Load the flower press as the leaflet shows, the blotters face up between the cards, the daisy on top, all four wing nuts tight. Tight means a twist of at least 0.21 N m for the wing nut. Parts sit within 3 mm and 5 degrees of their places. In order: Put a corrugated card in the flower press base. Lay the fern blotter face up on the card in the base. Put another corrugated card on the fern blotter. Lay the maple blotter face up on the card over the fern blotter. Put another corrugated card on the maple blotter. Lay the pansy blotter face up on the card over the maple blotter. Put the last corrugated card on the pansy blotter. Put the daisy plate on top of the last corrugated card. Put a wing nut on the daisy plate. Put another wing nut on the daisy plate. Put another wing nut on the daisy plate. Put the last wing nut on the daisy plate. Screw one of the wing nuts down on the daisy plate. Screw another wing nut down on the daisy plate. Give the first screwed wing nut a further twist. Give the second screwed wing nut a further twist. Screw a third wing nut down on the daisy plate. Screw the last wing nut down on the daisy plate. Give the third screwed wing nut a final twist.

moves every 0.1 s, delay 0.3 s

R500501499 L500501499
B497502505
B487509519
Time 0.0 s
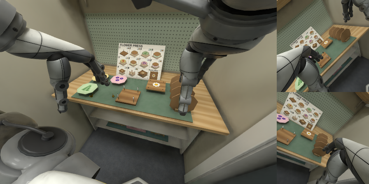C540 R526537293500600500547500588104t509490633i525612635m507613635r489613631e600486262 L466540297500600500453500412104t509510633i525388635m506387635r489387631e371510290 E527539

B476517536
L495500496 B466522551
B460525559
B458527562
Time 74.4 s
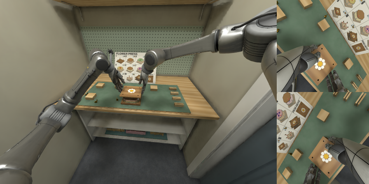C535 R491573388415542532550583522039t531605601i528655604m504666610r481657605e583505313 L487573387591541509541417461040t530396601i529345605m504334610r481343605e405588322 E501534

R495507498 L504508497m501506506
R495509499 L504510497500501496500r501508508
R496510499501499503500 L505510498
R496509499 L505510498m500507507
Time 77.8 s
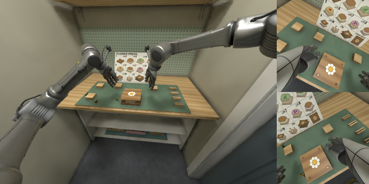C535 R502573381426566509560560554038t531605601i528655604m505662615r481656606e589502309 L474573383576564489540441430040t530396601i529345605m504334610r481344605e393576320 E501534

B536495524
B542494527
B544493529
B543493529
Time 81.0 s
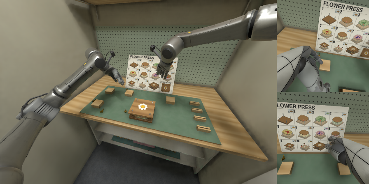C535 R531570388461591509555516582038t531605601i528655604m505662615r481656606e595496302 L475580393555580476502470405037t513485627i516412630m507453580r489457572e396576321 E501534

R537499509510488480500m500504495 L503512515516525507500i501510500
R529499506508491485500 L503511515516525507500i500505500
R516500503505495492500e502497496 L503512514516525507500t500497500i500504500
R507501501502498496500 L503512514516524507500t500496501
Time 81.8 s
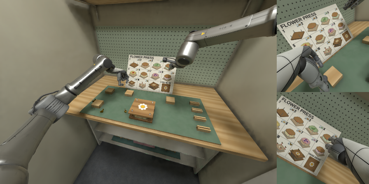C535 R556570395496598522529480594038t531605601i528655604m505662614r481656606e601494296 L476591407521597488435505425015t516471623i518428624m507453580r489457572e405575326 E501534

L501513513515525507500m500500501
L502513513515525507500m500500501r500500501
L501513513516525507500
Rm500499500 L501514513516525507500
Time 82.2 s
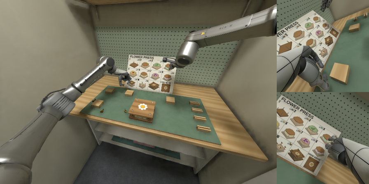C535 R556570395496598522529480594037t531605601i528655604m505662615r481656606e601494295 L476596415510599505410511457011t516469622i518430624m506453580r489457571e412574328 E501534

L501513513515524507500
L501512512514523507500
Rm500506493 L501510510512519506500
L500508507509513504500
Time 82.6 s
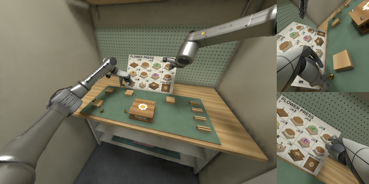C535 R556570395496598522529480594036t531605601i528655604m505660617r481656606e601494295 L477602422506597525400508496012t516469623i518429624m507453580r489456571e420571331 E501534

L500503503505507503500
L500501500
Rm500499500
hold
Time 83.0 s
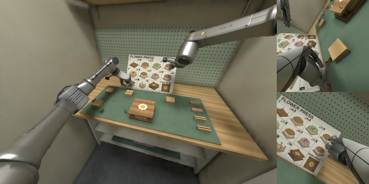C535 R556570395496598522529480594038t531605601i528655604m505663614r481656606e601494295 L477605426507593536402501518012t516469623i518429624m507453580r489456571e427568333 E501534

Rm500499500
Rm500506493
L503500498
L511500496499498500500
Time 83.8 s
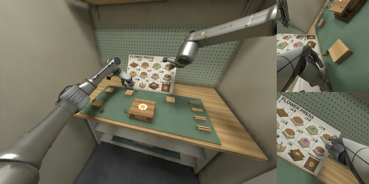C535 R556570395496598522529480594038t531605601i528655604m505663614r481656606e601494295 L482605424505594535401500515012t516469623i518429624m507453580r489456571e428569333 E501534

Rm500506493 L520501494498496500500
L508501496
hold
hold
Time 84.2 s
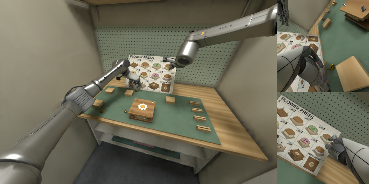C535 R556570395496598522529480594036t531605601i528655604m505659618r481656606e600494295 L496605420502595530400500505012t516469623i518429624m507453580r489456571e432571333 E501534

Rm500499500 L499505500501501500500t500498500i500501500
L499511500501502500500t501495500i501505500
Rm500504495 L500515499t501494500
L500516499t501494500i501505500
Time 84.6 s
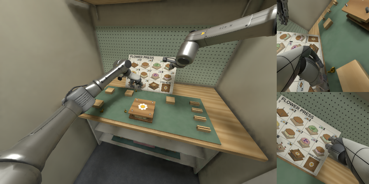C535 R556569395496598522529480594038t531605601i528655604m505662615r481656606e601494295 L497606420502595530400500505011t516469623i518429624m507453580r489456571e433571333 E501534

L499511499t501494500i500505500
Rm500504495 L499505499t501494500i500505500
Rm500499500 Lt501494500i500505500
Lt501494500i501506500
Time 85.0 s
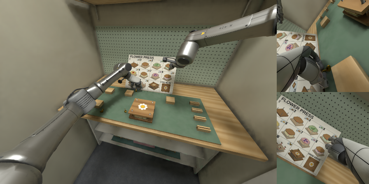C535 R556569395496598522529480594038t531605601i528655604m505663614r481656606e601494295 L497612420502595530400500507001t518462623i519435624m507453580r489456571e433574332 E501534

Rm500504495 Li501506500
Lt500498499i500501499
Lt500495498i500504497m500500499r500500499
Rm500504495 Lt501492496i501507495m500500497r500500497
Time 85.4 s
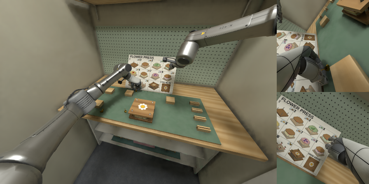C535 R556569395496598522529480594036t531605601i528655604m505660617r481656606e601494295 L497612420502595530400500507000t518456623i519440625m507453580r489456571e433574332 E501534

Rm500499500 Lt501490496i502509495
Lt501491496m500500496r500500497
Rm500504495 Lt501492497m500500497r500500497
Lt500492497m500500497r500500497
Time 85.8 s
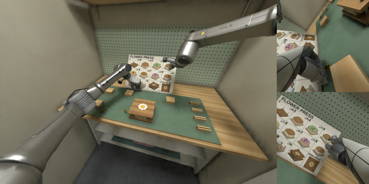C535 R556569395496598522529480594038t531605601i528655604m505662615r481656606e601494295 L497612420502595530400500507000t519455622i519441623m507453577r489456569e433574332 E501534

Lt501492497m500500497r500500497
Rm500504495
Rm500499500 L500499499t501492497m500500497r500499497
L500496499
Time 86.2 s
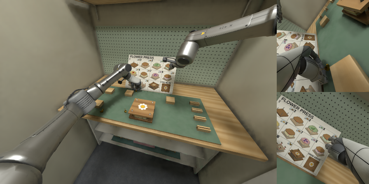C535 R556569395496598522529480594038t531605601i528655604m505663614r481656606e601494295 L497612420502595530400500507000t519455622i520440624m507453574r489456565e433574332 E501534

Rm500504495 L500491498500499500500t501492497m500500497r500499497
L501484495500494500500
L502479490500488500500
L504478482500480500500t501492497m500499498r500498499
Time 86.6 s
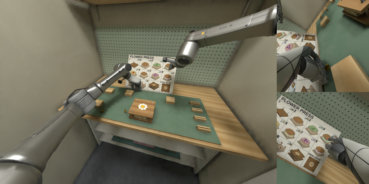C535 R556569395496598522529480594036t531605601i528655604m505660617r481656606e601494295 L497610420502595530400500506000t519455622i520440624m507453571r489455562e433573332 E501534

Rm500499500 L505478475501473499500
L505480470501471499500
Rm500499500 L504482467500470499500
Rm500506493 L503485464500469500500
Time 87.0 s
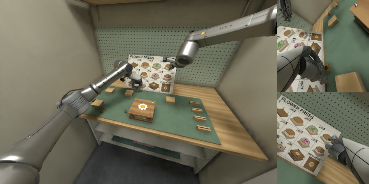C535 R556569395496598522529480594038t531605601i528655604m505662615r481656606e601494295 L498600413493595530403500477000t519455622i520440624m507452568r489454561e423576331 E501534

L501488462500469500500
L499490460500469500500
L498494459500469500500
Rm500499500 L497497459500469501500
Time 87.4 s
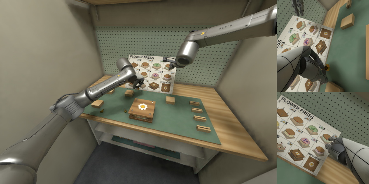C535 R556569395496598522529480594037t531605601i528655604m505662615r481656606e601494296 L498593398482595525423502436000t519454622i520440624m507452568r489453560e418580329 E501534

L496500460499470501500e513499503
Rm500499500 L496503464499473501500e508488505
Rm500506493 L495506471499477502500e505482506
L496507482499485502500e502486504
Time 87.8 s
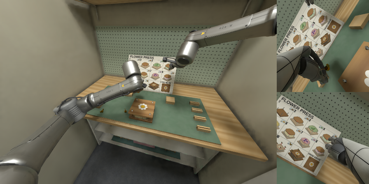C535 R556570395496598522529480594036t531605601i528655604m505660618r481656606e600494296 L496592380474595515459504409000t519454622i520440624m507452568r489453560e422583329 E501534

Rm500507492 L499506491499493501500e501492502
Le501496501
hold
Rm500499500 L499501499
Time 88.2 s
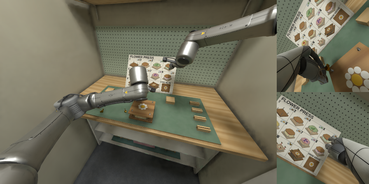C535 R556569395496598522529480594038t531605601i528655604m505662614r481656606e601494296 L495594371471595509481504402000t519454622i520440624m507452568r489453560e422578330 E501534

hold
hold
Rm500506493
L500501499501500500500
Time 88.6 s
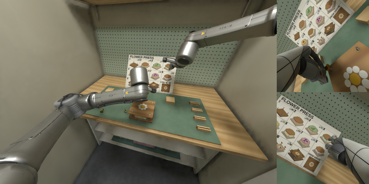C535 R556570395496598522529480594036t531605601i528655604m505660617r481656606e601494296 L495594371470595508482503402000t519454622i520440624m507452568r489453560e422577330 E501534

L500502499502500501500e497494501
L500504499503499501500e495491501
Rm500499500 L499504500e496490501
L499505500501500500500e495494500
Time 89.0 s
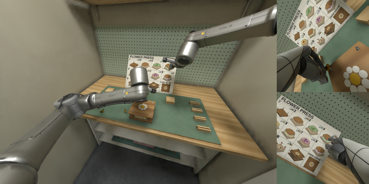C535 R556569395496598522529480594038t531605601i528655604m505663614r481656606e601494296 L495595371470595510481504402000t519454622i520440624m507452568r489453560e422576331 E501534

L500507499e496495500
Rm500506493 L500507498e495494500
L500505499e495493500
Rm500506493 L500503499e496495500
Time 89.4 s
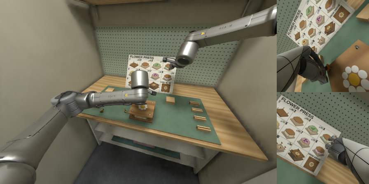C535 R556570395496598522529480594036t531605601i528655604m505659618r481656606e601494296 L495597371469594512482506402000t519454622i520440624m507452568r489453560e420573331 E501534

Le498498500
Rm500499500
L500501499
Rm500499500
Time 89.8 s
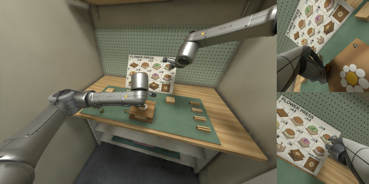C535 R556570395496598522529480594038t531605601i528655604m505663614r481656606e601494296 L495598371469595512482506402000t519454622i520440623m507452568r489453560e419571331 E501534

Rm500506493 Lt501496498i501504498
L500500499t500501500i500501500e499492501
Li500499500e497488501
L500499499e498488501
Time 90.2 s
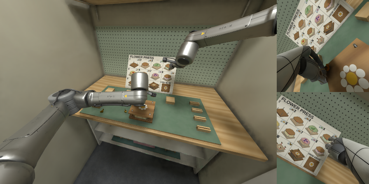C535 R556570395496598522529480594036t531605601i528655604m505659618r481656606e601494296 L495598371470595512482506402000t519455622i520440624m507452568r489453560e419571331 E501534

Rm500499500 Lt500501500i500499500e499489501
Le499489501
L500499499t499505499i499495499m500500501e499488501
Rm500505493 L500499500t498510500i498491499m500501506r500502505e497490500
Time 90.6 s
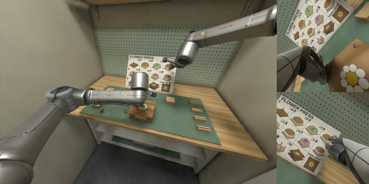C535 R556570395496598522529480594038t531605601i528655604m505663614r481656606e601494296 L495598371469594512482506402000t519456622i520438624m507452568r489453560e418566331 E501534

L498496500t498512500i498490500r500503507e494485499
L495488500500502500500i499494500m500500507r500503507e492476499
L486482503499507499500i500499500m500500507r500501506e477474494
L472482508497514498500i500501500e458483486
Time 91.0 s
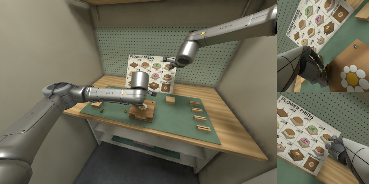C535 R556570395496598522529480594037t531605601i528655604m505661616r481656606e600494296 L494597371469595511482506402007t517465622i518430623m507453572r489455565e417561332 E501534

L459485512495521497500m500500504e444495477
L450491514494526497500r500500501e436502469
L447496513494529497500
L447500512494530496500
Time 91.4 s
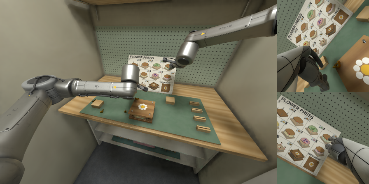C535 R556570395496598522529480594038t531605601i528655604m505662615r481656606e600494296 L484590375473595513463503407012t516469622i518429623m507453579r489456570e401553326 E501534

L448506510493530496500
L450511508493529496500
L452513507494529496500
L452515507494529496500
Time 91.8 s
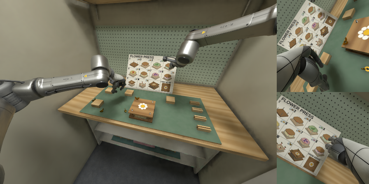C535 R556568395496598522529480594038t531605601i528655604m505662615r481656606e601494295 L462589381483598513427496432012t516469622i518429624m507453580r489456571e378552312 E501534

L453517506493529497500
L454519506493529497500
L454520506493529497500
L456520506494528497500
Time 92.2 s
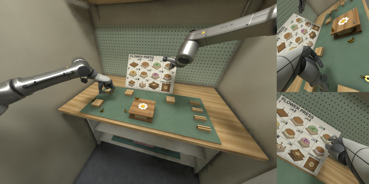C535 R556569395496598522529480594038t531605601i528655604m505662615r481656606e601494295 L442595384493599509405496470012t516469622i518429624m507453580r489456571e370553305 E501534

L464517505495523498500
L475512503496516499500
L486506501497510500500
L495503500
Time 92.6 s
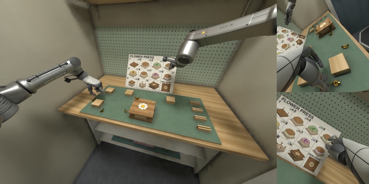C535 R556569395496598522529480594038t531605601i528655604m505662615r481656606e601494295 L424603387501600503400500510012t516470622i518429624m507453580r489456571e375559309 E501534

hold
hold
hold
L501506499500500501500t500497500i500503500
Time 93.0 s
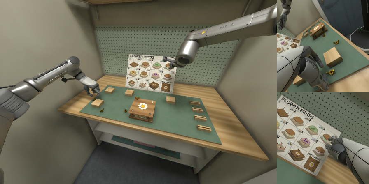C535 R556569395496598522529480594038t531605601i528655604m505662615r481656606e601494295 L420604388501600500402501519012t516470622i518429624m507453580r489456571e378560312 E501534

L501511499500501502500t501495500i501505500e502500501
L501515499
L500515499t501495500i501505500
L500512498t501495500i500505500
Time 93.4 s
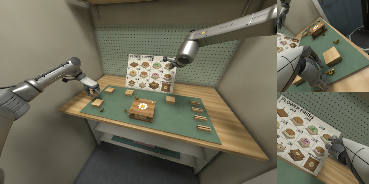C535 R556569395496598522529480594038t531605601i528655604m505662615r481656606e601494295 L420607388500600500402500519009t517467622i518431624m507453580r489456571e379560312 E501534

L500505499t501495500i500505500
Lt501495500i500505500
Lt501495500i501505500
Lt501495500i501505500
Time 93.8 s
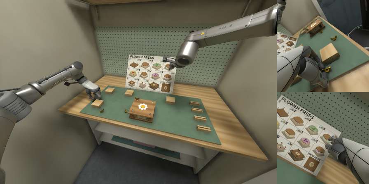C535 R556569395496598522529480594038t531605601i528655604m505662615r481656606e601494296 L421612388499600500402499519000t518461622i519437624m507453580r489456571e379563312 E501534

Lt501495500i501505500
Lt500498499i500503498m500500499
Lt501495497i501506496m500500497r500500497
Lt501492496i502508494m500500496
